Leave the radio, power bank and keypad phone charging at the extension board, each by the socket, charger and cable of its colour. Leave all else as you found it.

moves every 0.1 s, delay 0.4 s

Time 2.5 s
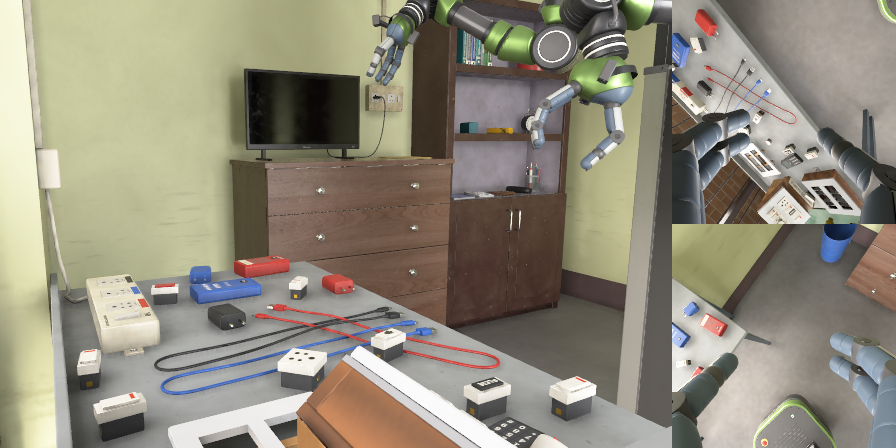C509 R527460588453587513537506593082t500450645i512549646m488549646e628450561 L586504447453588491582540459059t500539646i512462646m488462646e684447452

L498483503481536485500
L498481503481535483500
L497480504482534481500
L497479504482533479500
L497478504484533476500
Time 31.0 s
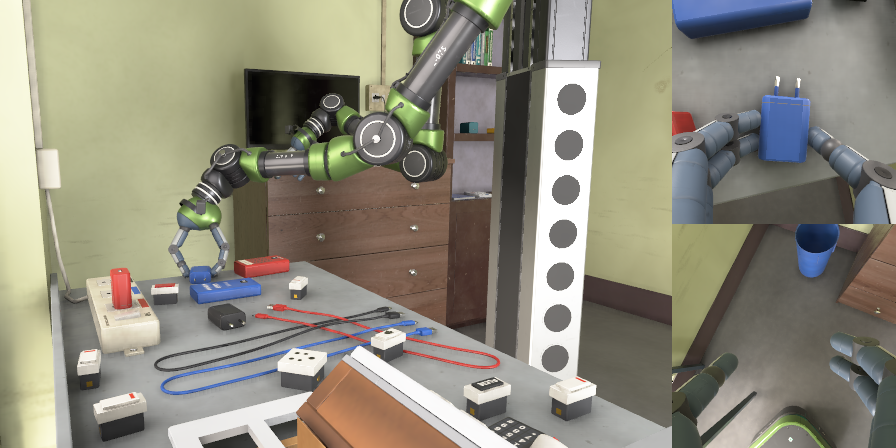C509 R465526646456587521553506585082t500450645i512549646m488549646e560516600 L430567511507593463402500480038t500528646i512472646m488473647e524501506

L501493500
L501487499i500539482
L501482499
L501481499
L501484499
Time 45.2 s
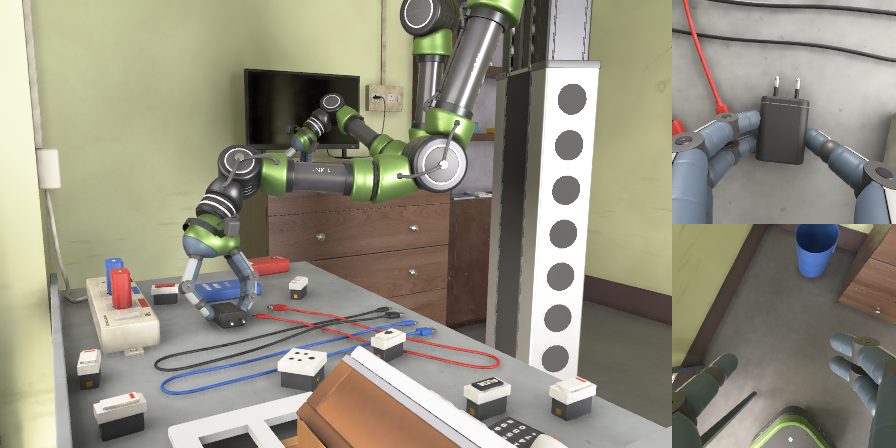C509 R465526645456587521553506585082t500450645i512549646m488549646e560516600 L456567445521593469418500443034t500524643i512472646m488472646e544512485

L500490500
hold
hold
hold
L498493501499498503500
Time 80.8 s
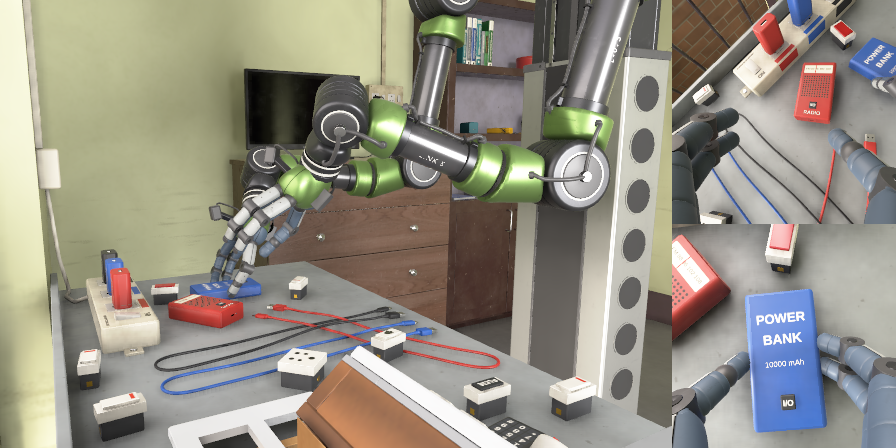C509 R450567481461590480453500588057t500463645i512537646m488537646e544515539 L469539437432574497532533589079t500549646i512452647m488453647e583514440

R501481500
R502484500
R501489500
hold
hold
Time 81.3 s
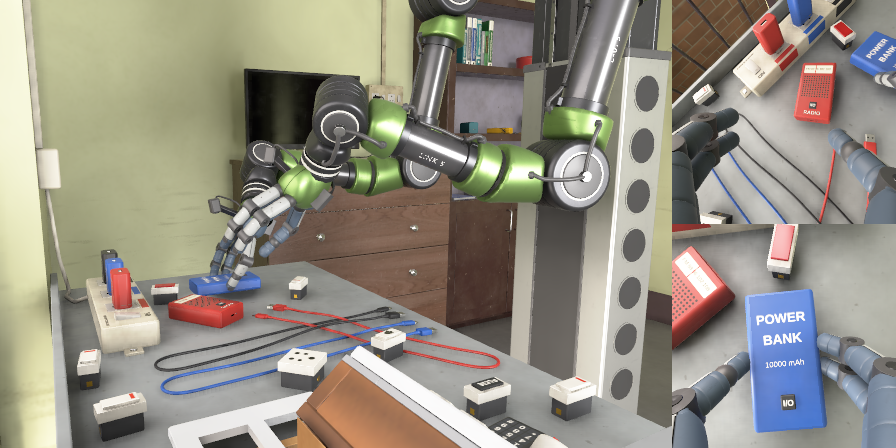C509 R450563481461590479453501588056t500464645i512537646m488537646e544515540 L469539437432574497532533589079t500549646i512452647m488453647e583514440

hold
R499497501500503500500
R497495502500508499500
R493492504501517497500
R490491506501525496500
R486491508501534496500
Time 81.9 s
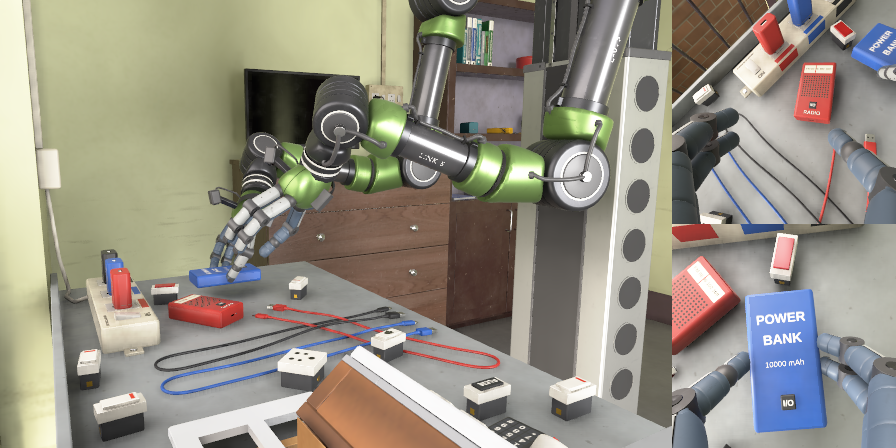C509 R450559481461590479453501588056t500464645i512537646m488537646e544515539 L469539437432574497532533589079t500549646i512452647m488453647e583514440

R483493509501539497500
R481497509501543498500
R481502509501543500500
R482509509501542503500
R484514508502539505500
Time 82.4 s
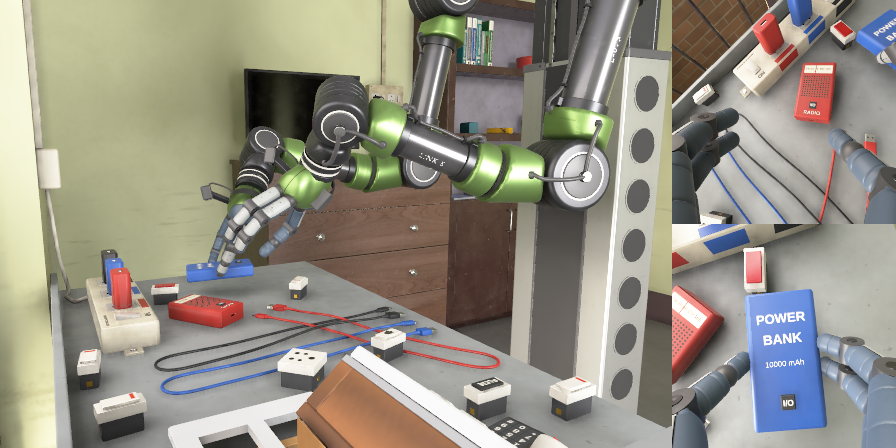C509 R446557484461592491478501598056t500464645i512537646m488537646e543515539 L469539437432574497532533589079t500549646i512452647m488453647e583514440

R487517507502533505500
R490519505501525505500
R494517504501516503500
R497513502
R500507501500503501500
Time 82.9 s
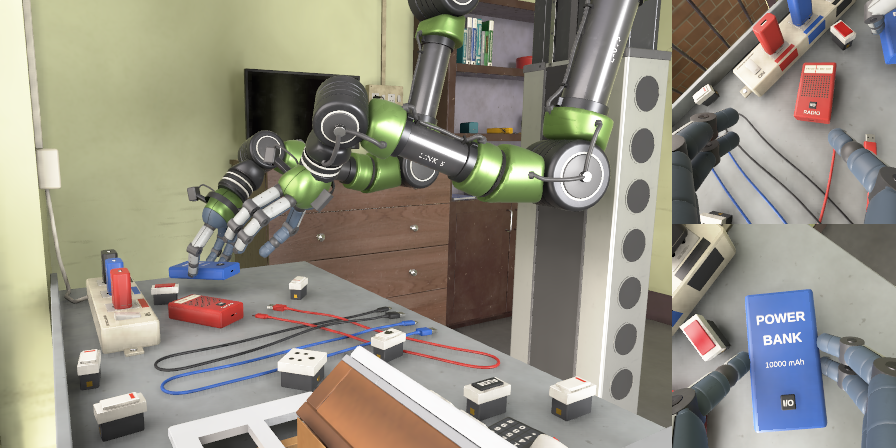C509 R438560488464592516539499592056t500464645i512537646m488537646e541514536 L469539437432574497532533589079t500549646i512452647m488453647e583514440

hold
hold
R501499500
hold
hold
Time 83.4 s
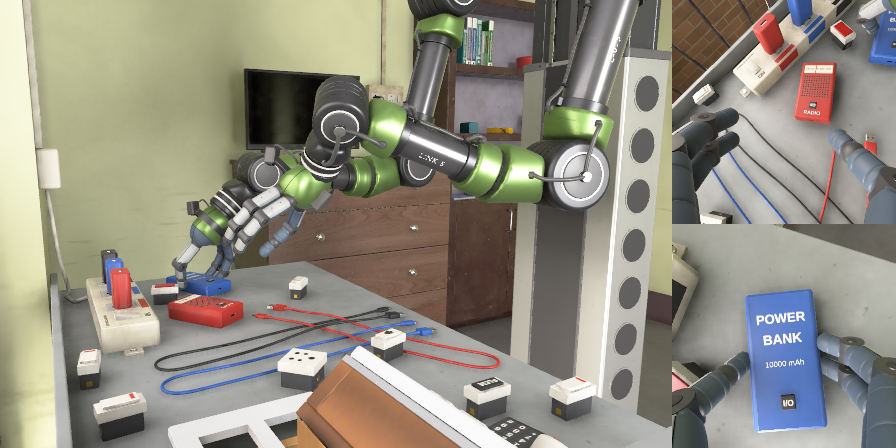C509 R435566490465590526560500580056t500464645i512537646m488537646e539513534 L469539437432574497532533589079t500549646i512452647m488453647e583514440

hold
hold
R501499501
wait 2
R500500501t500512498i500489499m500489499
Rt500501500i500499500m500499500
Rt500499500i500501500m500501500
Rt500498500i500503500m500503500
Rt500497500i500504500m500504500
R501499500t500492500i500508500m500508500
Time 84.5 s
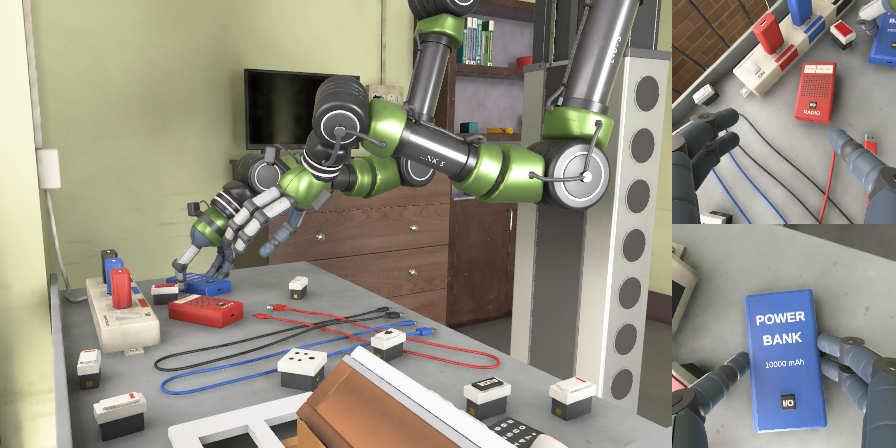C509 R434567490465590526560500580057t500463645i512537647m488537647e539513534 L469539437432574497532533589079t500549646i512452647m488453647e583514440

Rt500489500i500510500m500513500
Rm500513500
Rt500496500i500504500m500506500
Rm500500499
R501498500m500497500
R502495499
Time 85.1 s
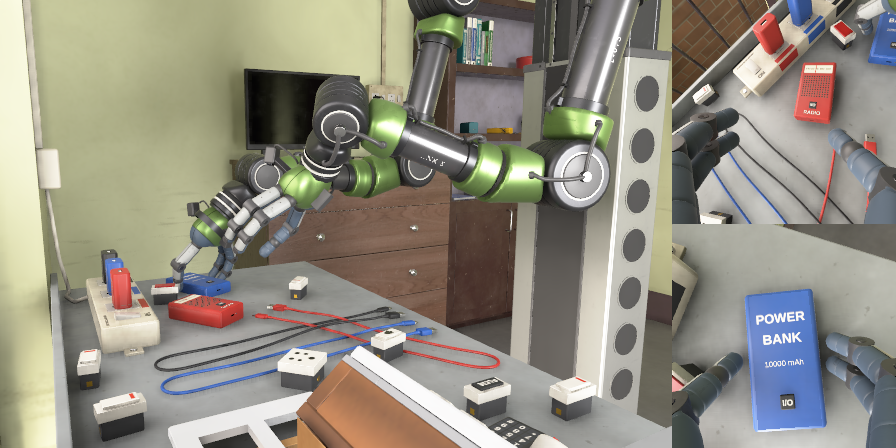C509 R434567490465590526560500580078t500452645i512547647m488548647e539513534 L469539437432574497532533589079t500549646i512452647m488453647e583514440

R505488497
R509478494
R512472492
R512472492
R509479494
R505487497
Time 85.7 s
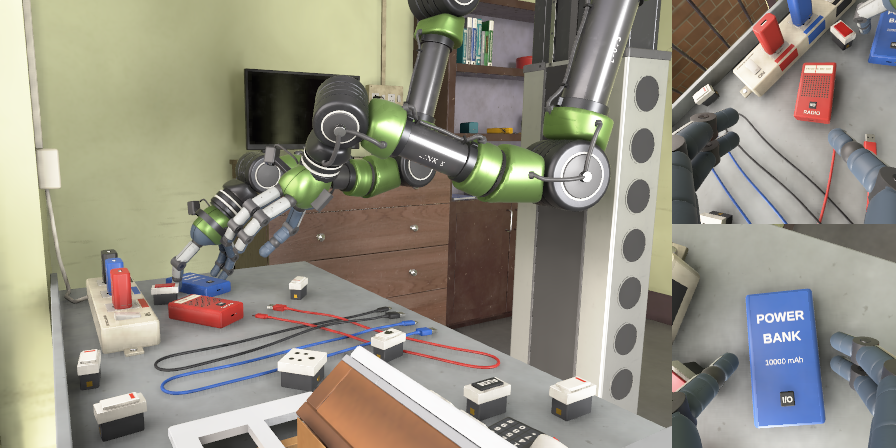C509 R435565490465590526560500580082t500450645i512549647m488549647e539513534 L469539437432574497532533589079t500549646i512452647m488453647e583514440

hold
hold
hold
Lt500501500
Lt500504501i500496501m500496501
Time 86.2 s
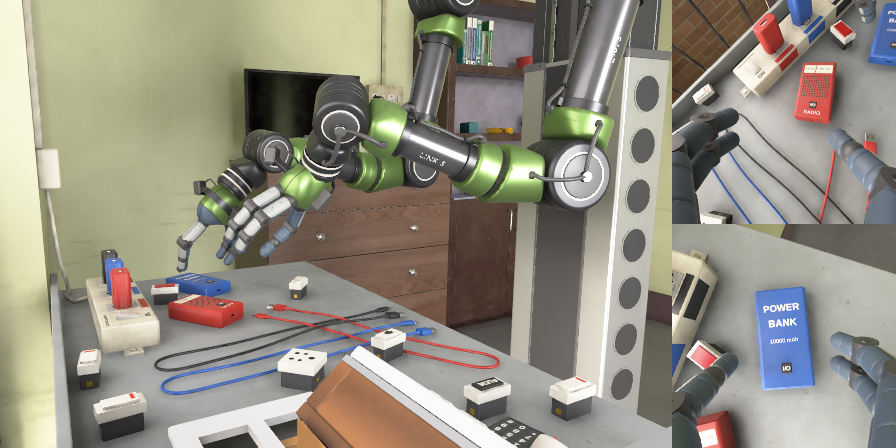C509 R439556487465590526560500580082t500450645i512549647m488549647e541514534 L469539437432574497532533589079t500549646i512452647m488453647e583514440

Lt500513502i500487502m500487502
Lt500520501i500480501m500479501
Lt500521499i500479499m500479499
Lt500514498
hold
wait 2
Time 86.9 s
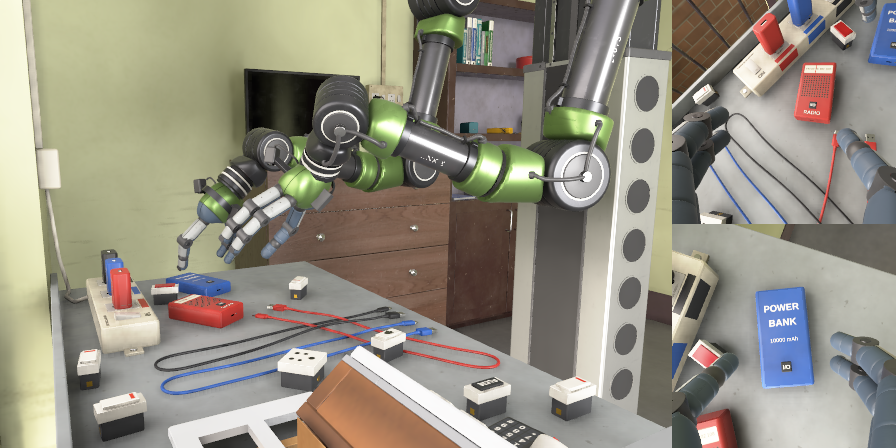C509 R439555487465590526560500580082t500450645i512549647m488549647e541514534 L469539437432574497532533589097t500557648i512443648m488444648e583514440

R502495505497499501500 L501500501t500496500i500504500m500504500
R503490511493498502500 L501501502500500499500t500488500i500512500m500511500
R505481523486497505500 L501502503500500497500m500511500
R506473533479496507500 L501503503500500496500t500490499i500510499m500510499
R508467539475495508500 L501504504501500495500t500490499i500510499m500510499
R508466540475494508500 L502505505501500494500t500489500i500511500m500511500
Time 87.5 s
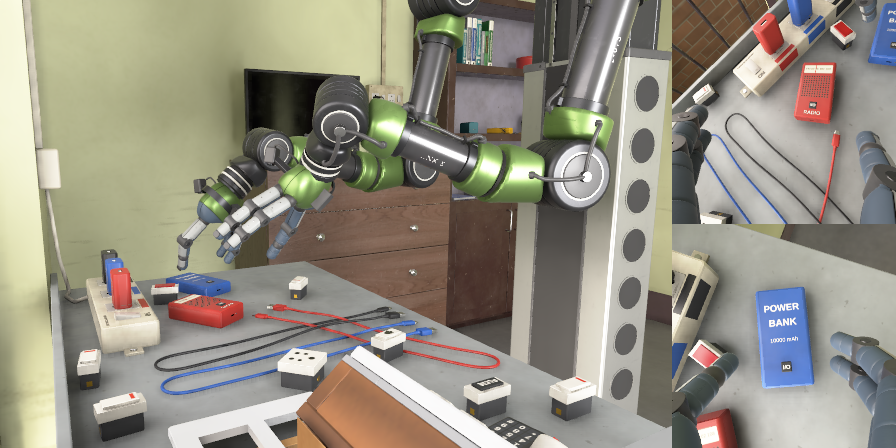C509 R439555487465590525560501580082t500450645i512549647m488549647e541514534 L469539437432574497532533589126t500574646i512427647m488428647e583514440

R507471532479495508500 L501505505501500493500t500488500i500512500m500512500
R505479523485497506500 L501506504501500493500t500488499i500512498m500512498
R503488512 L501506504501501493500t500489495i500512494m500512494
R501494505496499501500 L501506505501501493500t500488489i500513488m500513487
L501505505501500493500t500487485i500512486m500512486
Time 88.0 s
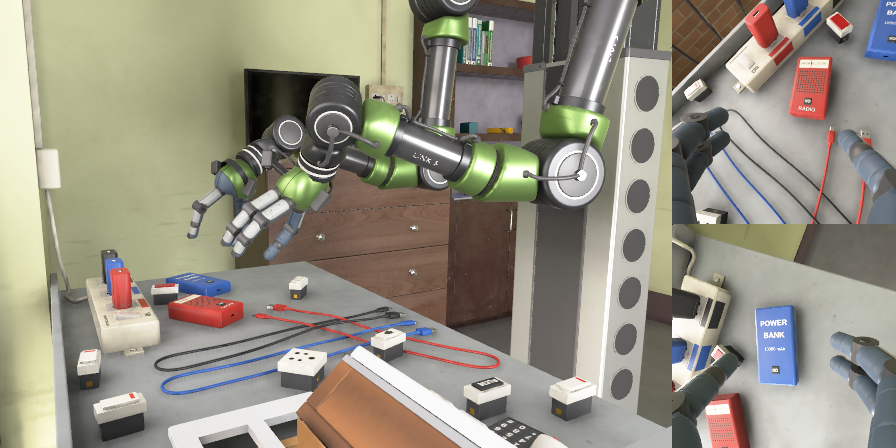C509 R441545499456590497553529580082t500450645i512549647m488549647e555516544 L469541439437577497533530589093t500556646i512445647m488446647e581513440

L501506505501500492500t500489489i500511490m500510490
L501506505501500493500t500489494i500510495m500510496
L501506505501501493500t500490498i500509499m500510499
L502506505501501493500t500494499i500506499m500505499
L501505504501500493500t500494500i500505500m500505500
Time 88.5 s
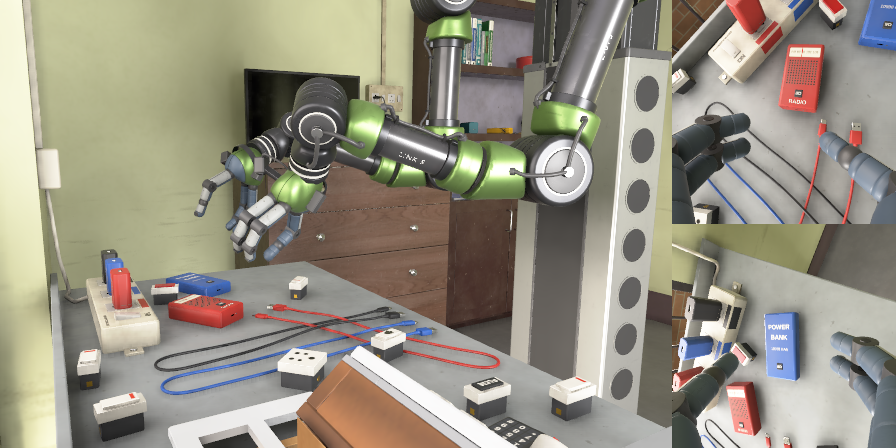C509 R442539505452586483549542576082t500450645i512549647m488549647e560516546 L470544441445584499537525589053t500537636i512466636m488467635e577512440

L501506504501500493500t500497498i500502499m500503499
L501506505501500493500t500487493i500509496m500510496
L501506505501501493500t500496498i500503499m500503499
L501506505501501493500t500488494i500509496m500509496
L502506505501501493500t500505504i500498502m500497502
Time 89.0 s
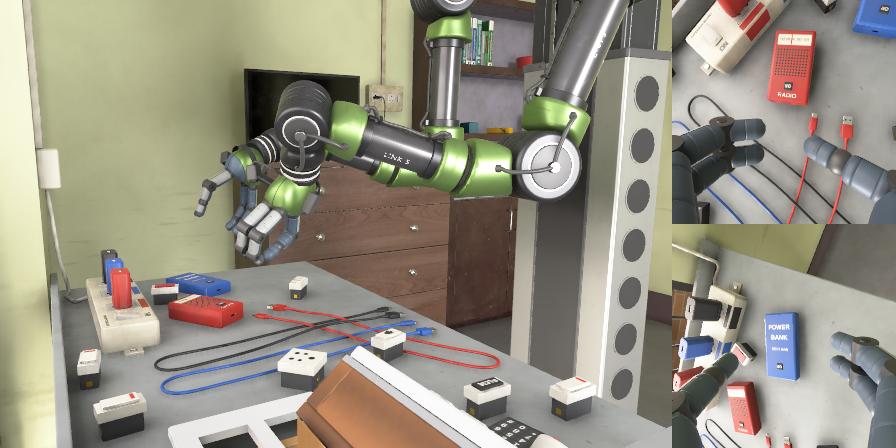C509 R442539505452586483549542576082t500450645i512549647m488549647e560516546 L470546443454589500540520590030t500524630i512477631m488477631e572510440

L501506505501500493500
L501506505501500493500
L501506505501500493500
L501506504501501493500
L501506504501501493500
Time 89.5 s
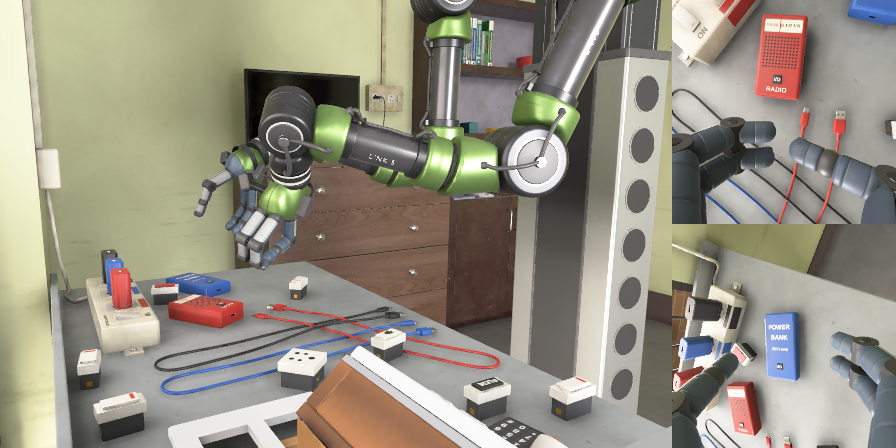C509 R442539505452586483549542576082t500450645i512549647m488549647e560516546 L470550445464593502542514589010t500513625i512486628m488486628e567508440

L501506505501501493500
L501505505501500493500
L502506505501500493500
L501506504501500493500
L501506504501501494500
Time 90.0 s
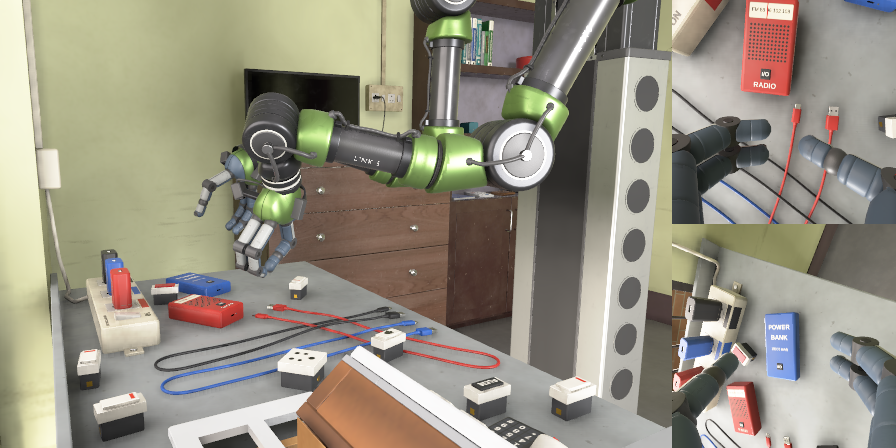C509 R442539505452586483549542576082t500450645i512549647m488549647e560516546 L471553447475597504544508589022t500520629i512481630m488481630e562506440

L501506503501501495500
L501506502
L501506501
L501506501
L501506500
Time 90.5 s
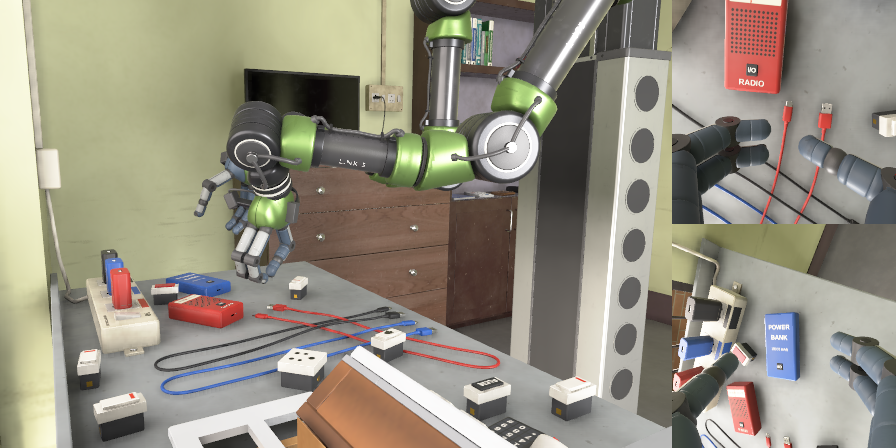C509 R442539505452586483549542576082t500450645i512549647m488549647e560516546 L471556449485599505545502589022t500520629i512481630m488481630e557503440

L501506500
L501506500
L501505500
L501505500
hold
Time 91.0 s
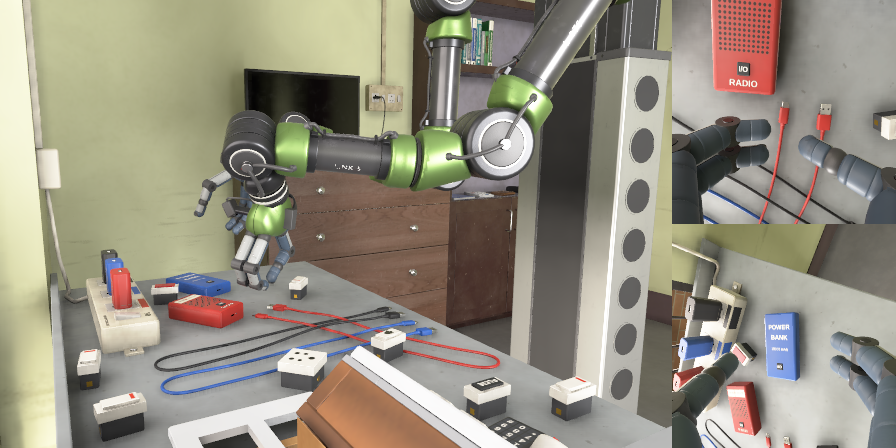C509 R442539505452586483549542576082t500450645i512549647m488549647e560516546 L471559450487599506546500589022t500520629i512481630m488481630e556503440

L501502500
hold
hold
hold
L501503499500501500500
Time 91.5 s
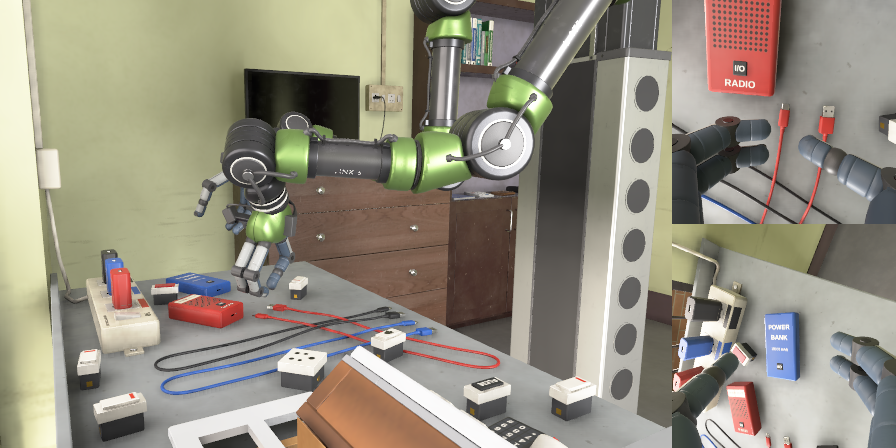C509 R442539505452586483549542576082t500450645i512549647m488549647e560516546 L471561450487599506546500589022t500520629i512481630m488481630e556502440

L501508499500502500500
L501515499500503499500
L501519499500503499500
L501519500
L501517500
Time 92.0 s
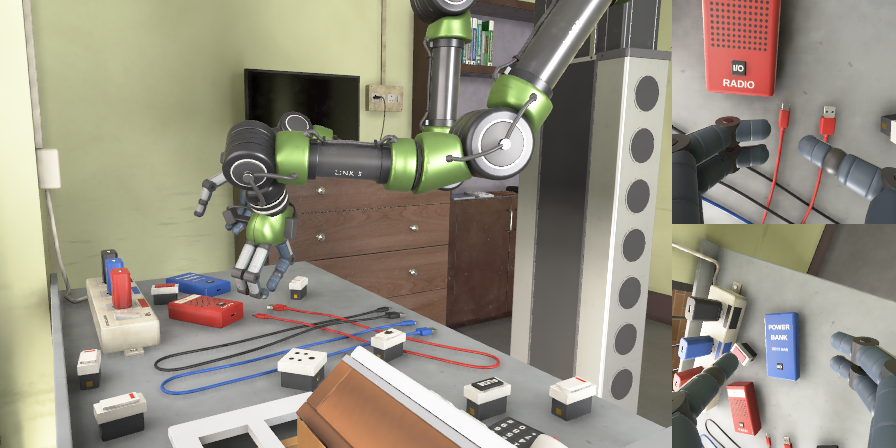C509 R442539505452586483549542576082t500450645i512549647m488549647e560516546 L471562450487599506546500589022t500520629i512481630m488481630e556502440

L501513500500501501500
L501509500
L501505500
L501503500
hold
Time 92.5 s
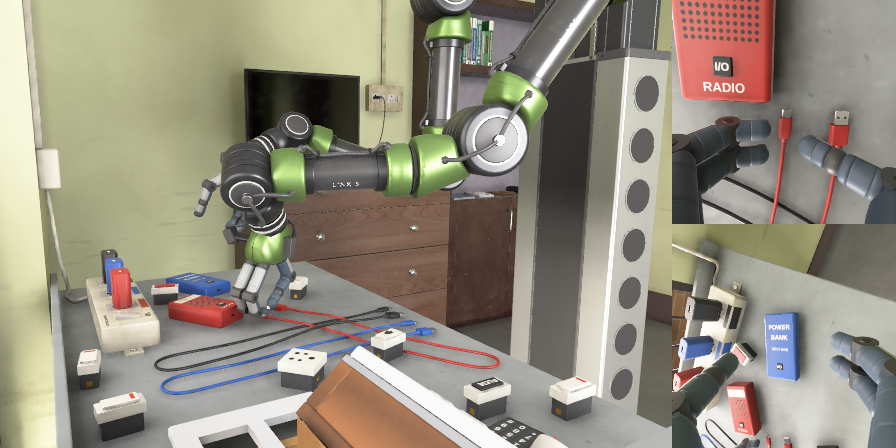C509 R442539505452586483549542576082t500450645i512549647m488549647e560516546 L471570449489599507549500587022t500520629i512481630m488481630e554501439

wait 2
Lt500495500i500505500m500504500
hold
Lm500505500
Lt500496500i500505500m500505500
Lt500496500i500505500m500504500
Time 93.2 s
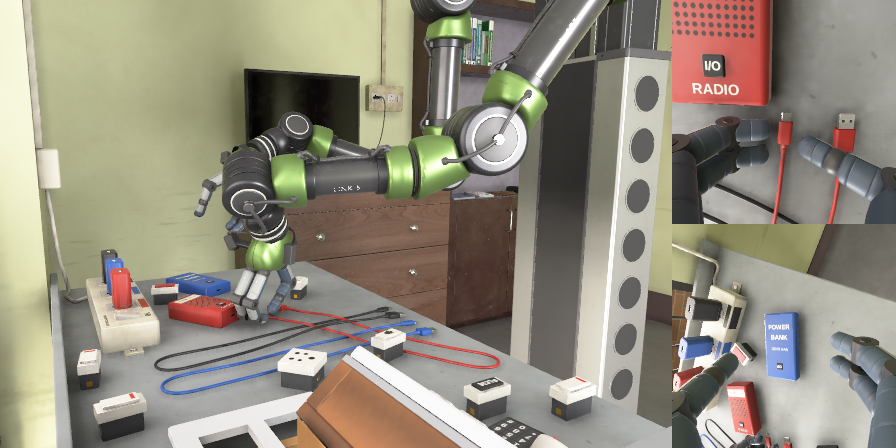C509 R442539505452586483549542576082t500450645i512549647m488549647e560516546 L471572450488599507550500587021t500520629i512481630m488481630e553501439

Lt500496500m500505500
Lt500496500i500505500m500504500
Lt500501500i500499500m500505500
Li500499500m500505500
Lt500501500m500505500
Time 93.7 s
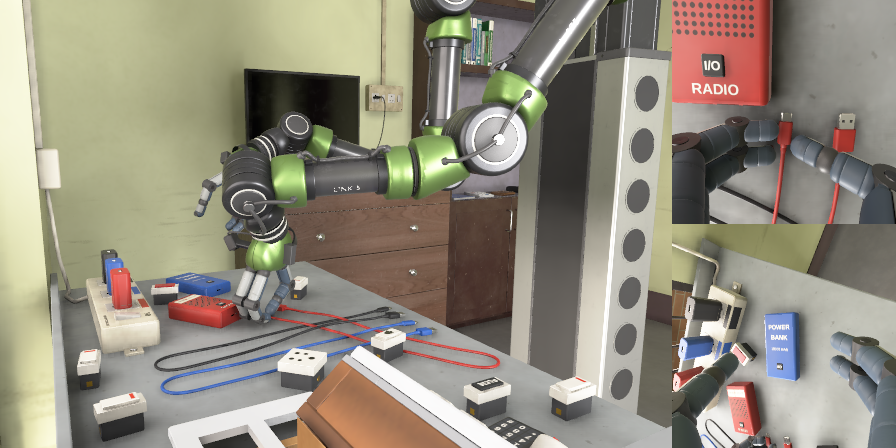C509 R442539505452586483549542576082t500450645i512549647m488549647e560516546 L471572449488599507549500587008t500513629i512488630m488488630e553501439

Li500501500m500500499
Lt500497499i500503499m500501499
hold
hold
Lt500497499
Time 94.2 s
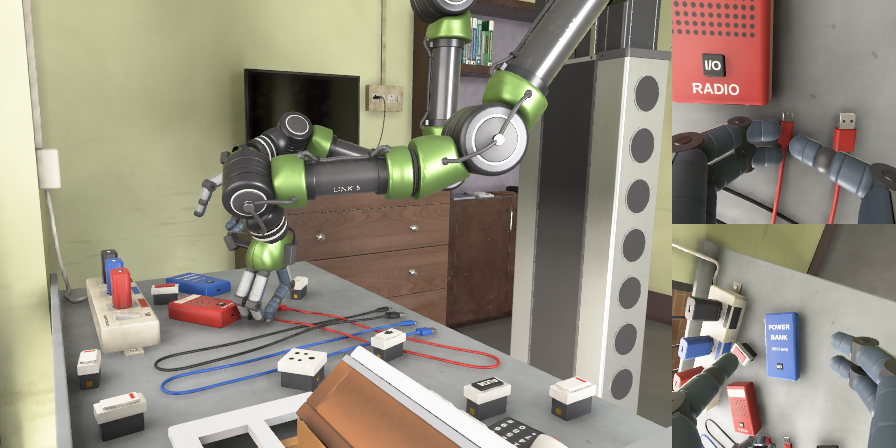C509 R442539505452586483549542576082t500450645i512549647m488549647e560516546 L471572449488599507549500587004t500513629i512489631m488493630e554501439

Li500502499
Lm500502499
hold
hold
hold
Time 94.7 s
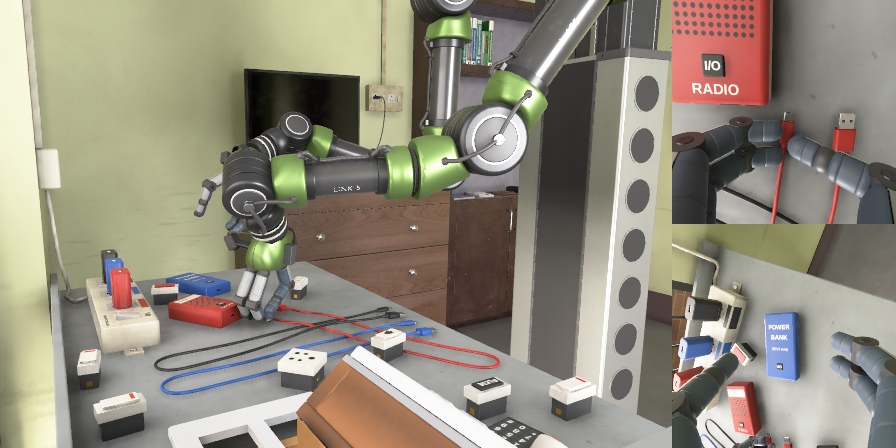C509 R442539505452586483549542576082t500450645i512549647m488549647e560516546 L471572449488599507550500587002t500511628i512490630m488493630e554501439

L501499500t500498499i500503499m500503499
L501496500t500497498i500504498m500503498
L501490500m500504498
L501484500t500496498i500505498
L501480500m500504498
L501482500t500495497i500505497
L501487500t500494497i500506497m500505497
hold
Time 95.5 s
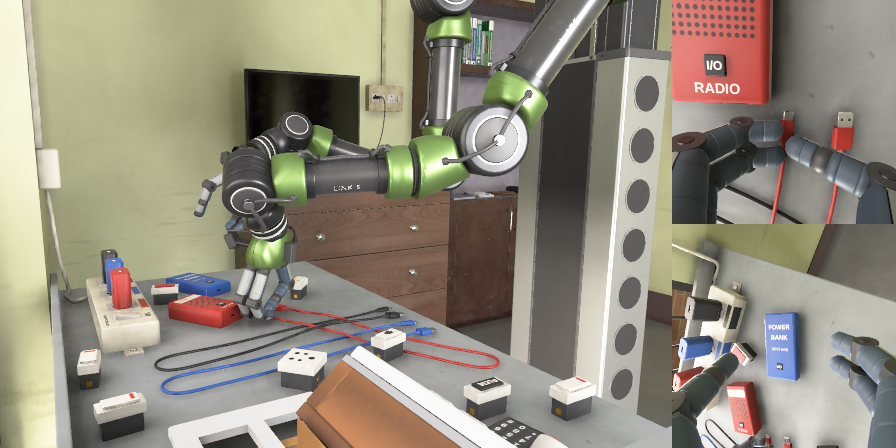C509 R442539505452586483549542576082t500450645i512549647m488549647e560516546 L471571449488599507550500587001t500510628i512491630m488494630e554501439

Lt500493496i500507496
hold
Lt500492495m500506496
hold
Lt500491495i500508496m500507496
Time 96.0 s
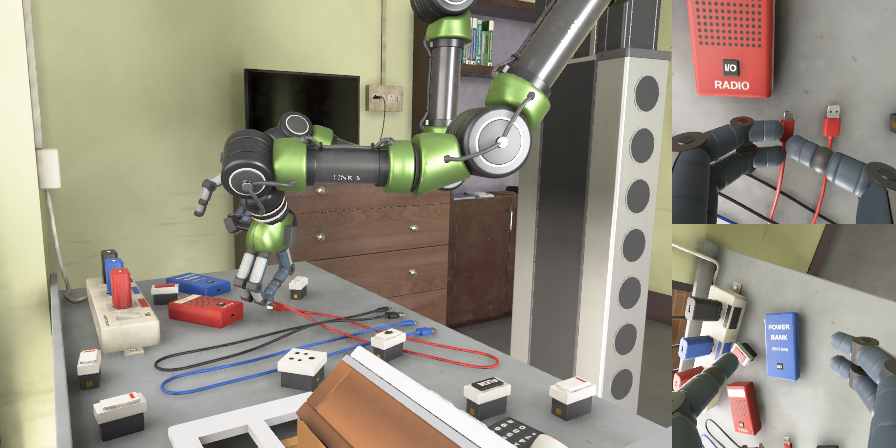C509 R442539505452586483549542576082t500450645i512549647m488549647e560516546 L471565450488599507550500587001t500510628i512491631m488494630e555502439

R501500499t500501500i500499500m500499500 L500498499
R501501494500499498500 L499493498500499501500t500490494i500509495m500508495
R500504486500498496500 L498488495501497501500
R498507472500496492500 L496482490501495502500t500489492i500510494m500509494
R497512458499494489500 L493482484502494501500
R495515444498491485500 L490490480502495499500
R494518435497490482500 L489503479502497496500t500487491i500512493m500510493
R493518431497489477500 L492517483502500494500
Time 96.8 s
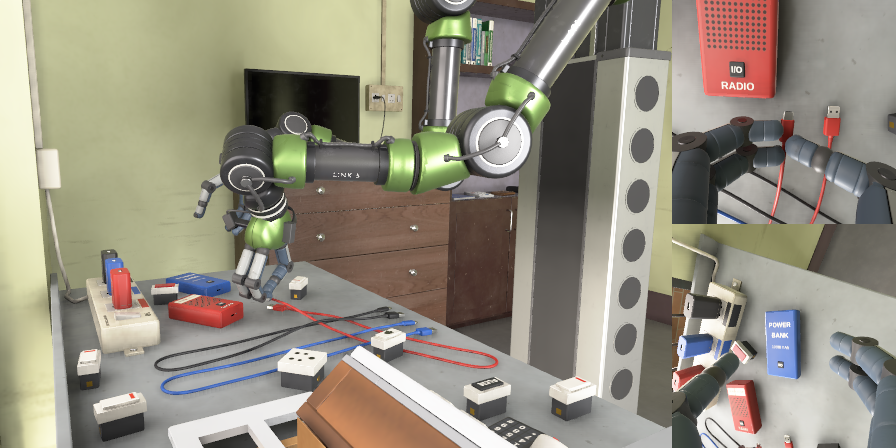C509 R442540503454587482549541577081t500451645i512548647m488548647e558516545 L470563449487599507549500587000t500510628i512491631m488494630e555502439

R493519433497489473500 L494525488501502493500
R493518438498489469500 L498523493t500486490i500513492m500511492
R494518444499489468500 L500516497
R495518455499491472500 L502507500500501500500
R498518467499493479500 Lt500485489i500514492m500513492
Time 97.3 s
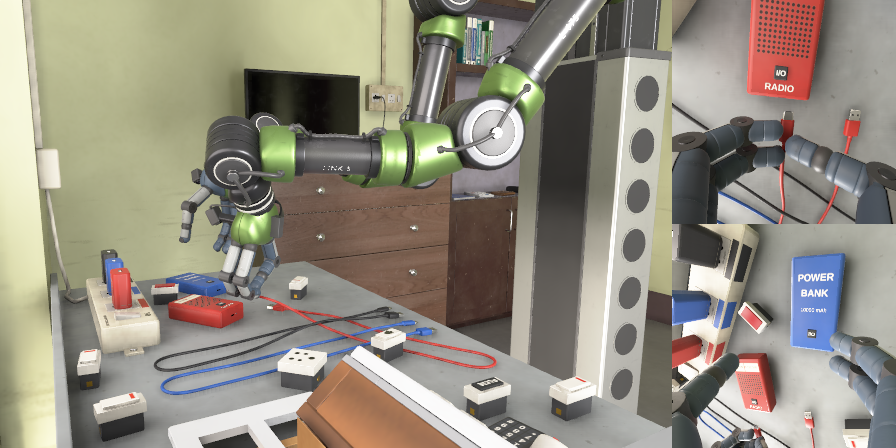C509 R440547480477594476548532582080t500451645i512548647m488548647e541514538 L467561442490599509543497590000t500510628i512491631m488494630e550498435

R500515481499496487500
R501511491 Lt500484488i500515491m500513491
R501507497
R501503500 L501499500
Lt500483487i500516490m500514490
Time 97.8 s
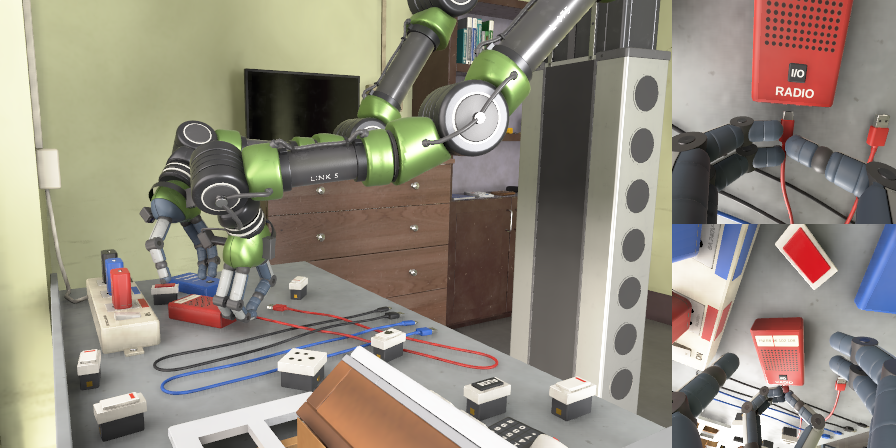C509 R438556457522594475545513588080t500451645i512548647m488548647e513501524 L466568440494599509545494589000t500510628i512491631m488494630e545494434

hold
Lt500482486i500516489m500515490
hold
R502506500t500509500i500492500m500492500 L501499501500498500500t500481485i500517489m500516489
R502517500500501500500t500513500i500488500m500488500 L501500501500496500500
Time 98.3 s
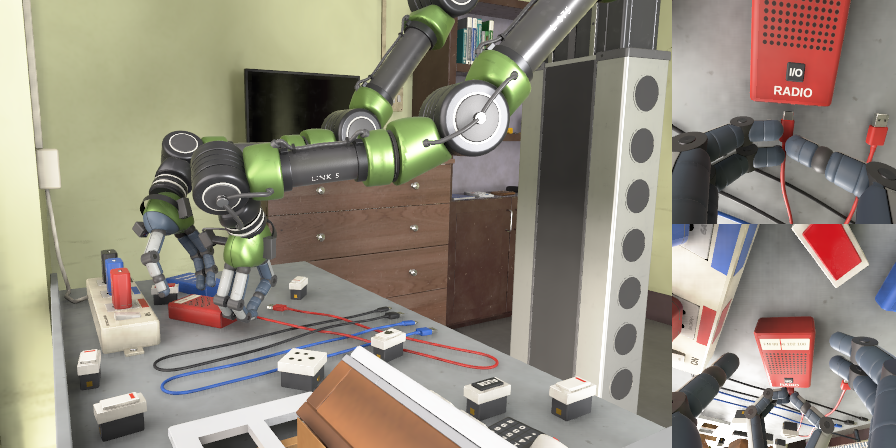C509 R438559455527593475544511589080t500451645i512548647m488548647e509498522 L466568440494599509545494589000t500510628i512491631m488494630e545494434

R503521499t500513500i500488500m500488500 L501501502500492500500
R502516499t500505500i500497500m500497500 L501501502500488500500t500480484i500518488m500517488
R501508499t500518497i500486498m500486498 L501501502500487500500
Rt500518496 L501500502500488500500t500479482i500519487m500517487
Rt500519496i500484498m500486498 L501500502500492500500
Rt500519495i500483497m500485497
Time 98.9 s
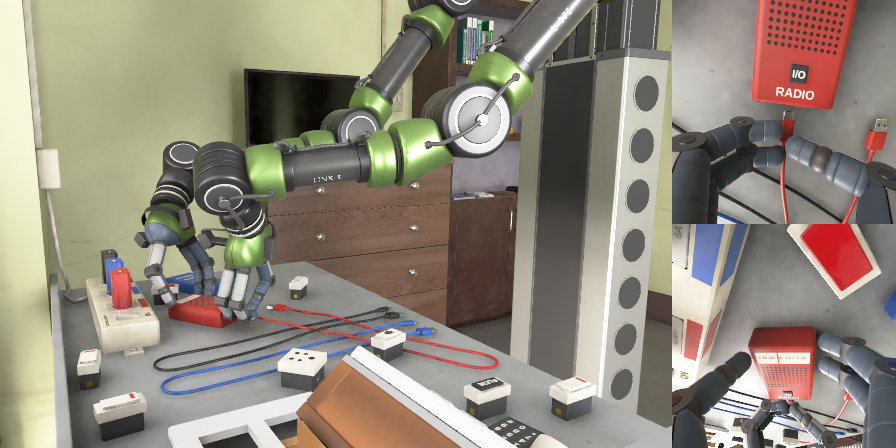C509 R438564455527593474545511589058t500463645i512537647m488537647e508498521 L466568440493599509540494592000t500510628i512491631m488494630e545495434

R502502501t500520495m500484497 Lt500478481i500520486m500518486
R502503501t500521495i500482497m500483497
hold
Rt500523495i500481497m500482497 Lt500477480i500521485m500519485
hold
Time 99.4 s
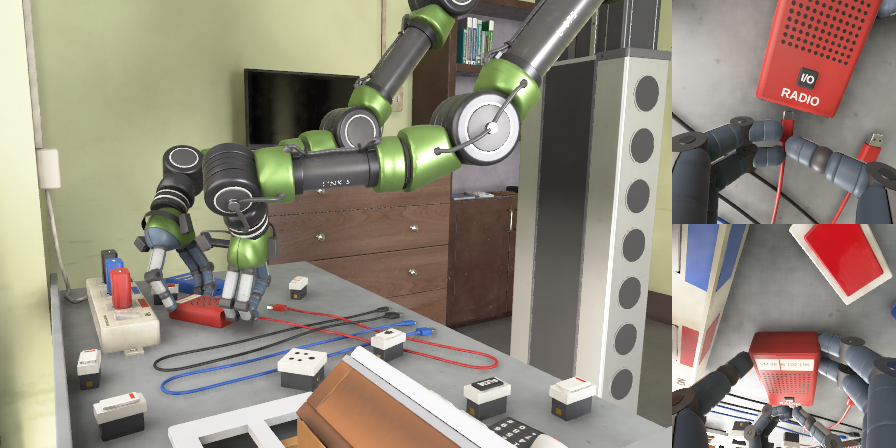C509 R438565454527593474545511588055t500465645i512537646m488536646e508497521 L466569441493599508527494596000t500510628i512491631m488494630e549497435

Rt500524494i500479496m500481497
Rt500525493m500480496 Lt500477478i500522484m500520484
hold
Rt500527492i500478495m500479495
Lt500476477i500523483m500521483
Rt500528492i500476495m500478496
Rt500529491m500477495
hold
Rt500531490i500474494m500476494
hold
Rt500532489i500473493m500475494
hold
Rt500534488i500472493m500473493
R501503501499500500500
Rt500535487i500471492m500472493 L500500501
L499500502
Rt500536486i500469492m500471492 L497500502
Rt500537486m500470492 L497499502
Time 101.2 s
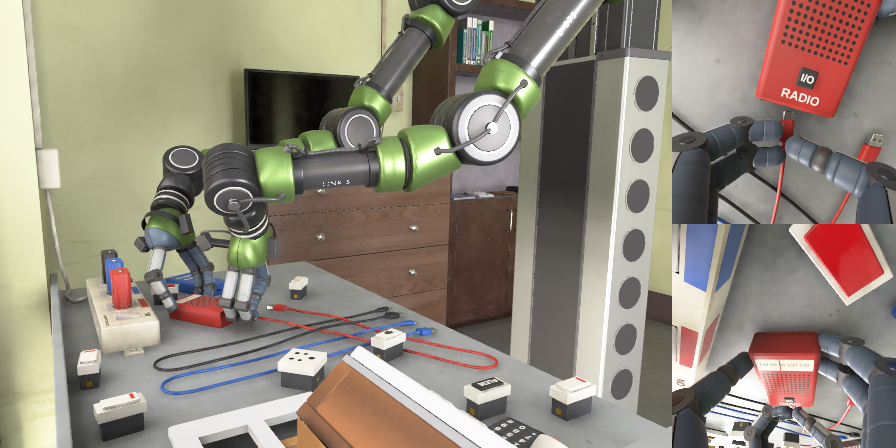C509 R438565454527593474545511588054t500465644i512537646m488536646e508497521 L466569441493599508527494596000t500510628i512491631m488494630e549497435

Rt500538485i500468491 L497499502
R502502501i500467491m500469492 L498499502
Rt500539484m500468491
L499499501
Rt500540483i500465490m500467490
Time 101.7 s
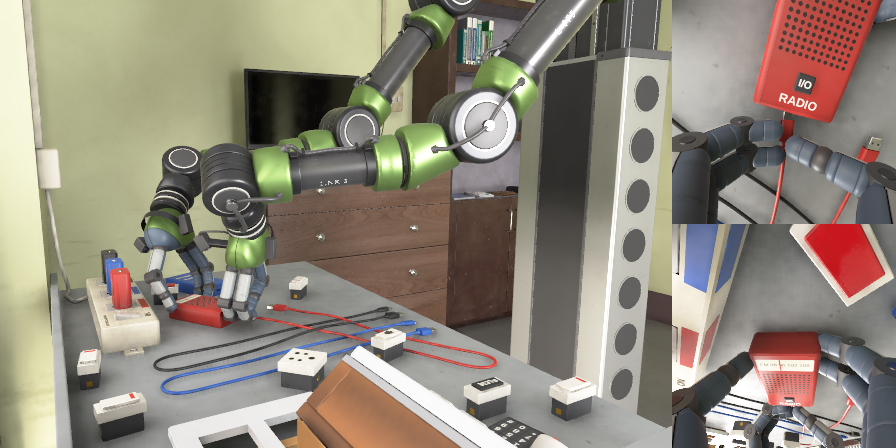C509 R438565454527593474545511588054t500465644i512537646m488536646e507497521 L465569441493599508527494596000t500510628i512491631m488494630e548496435

hold
Rt500542482i500464489m500466490
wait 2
L500499501
L501499502
L501499503
L502499504
hold
L501500503501501500500
L500500502505503498500
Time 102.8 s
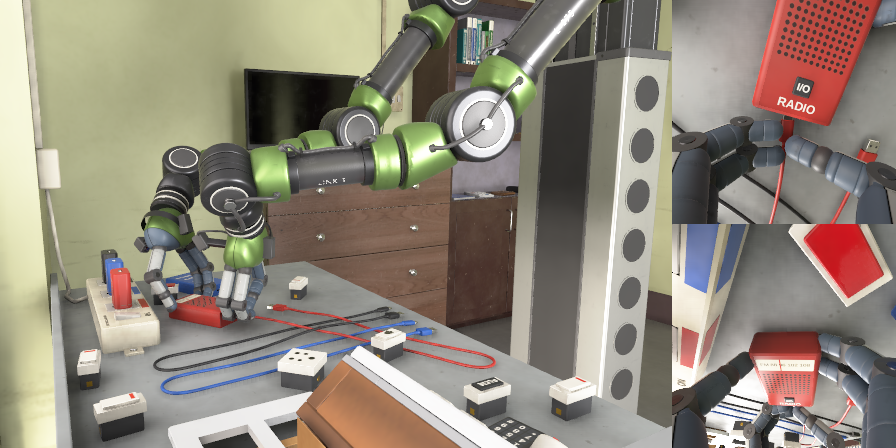C509 R438565454527593474545511588054t500466644i512537646m488536646e507497521 L464569442493599508527494596000t500510628i512491631m488494630e547496435

L500499500508506497500
L499499500505506499500
R503503499 L500499501498505502500
L500499502491503504500
L500499502488503505500
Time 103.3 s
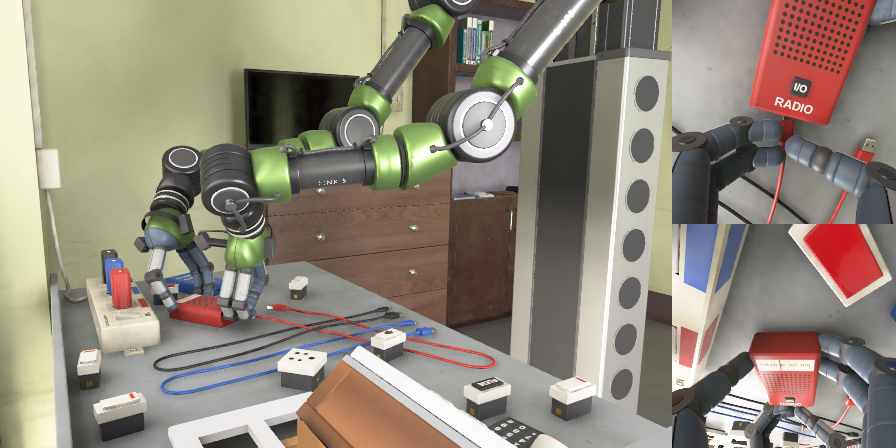C509 R438565455527593474545511589054t500466644i512537646m488536646e507497521 L465569443493599509528494596000t500510628i512490631m488494630e547496435

L499499501491505504500
L498499500497507501500
L498499499503509499500
L497499499506510497500
L497499499
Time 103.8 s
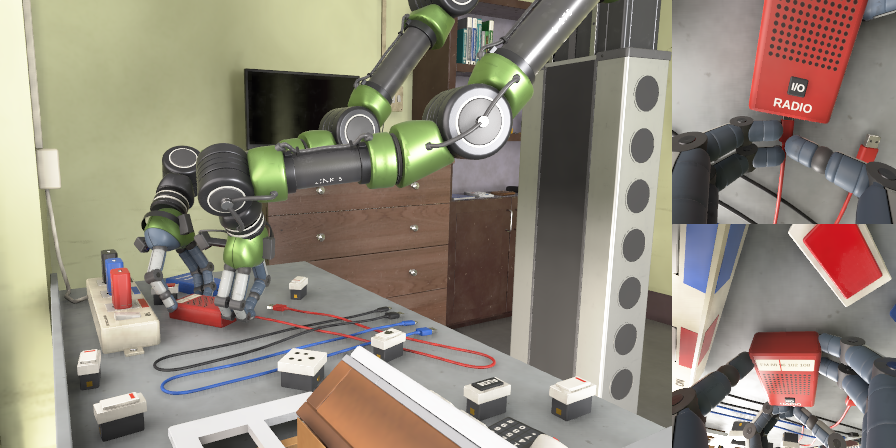C509 R438565455527593475545511589054t500466644i512537646m488536646e507497521 L464569442492599506534497594000t500510628i512490631m488494630e546496435

hold
hold
hold
hold
R505503499 L497499502
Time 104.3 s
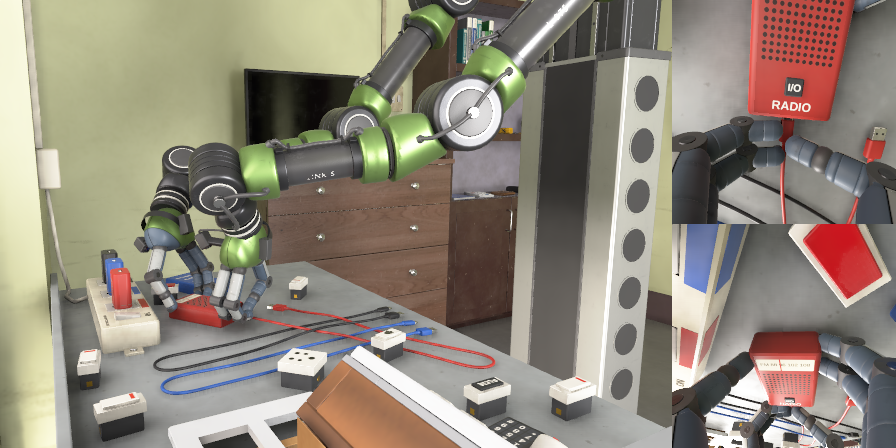C509 R438565455527593475545511589054t500466644i512537646m488536646e507497521 L464569442494599509544495589000t500510628i512491631m488494630e542492435

R506503498 L494499503
R508503497 L492499505
R509503497 L492499505
L493499504
R509503496t500541482i500465490 L494499504
hold
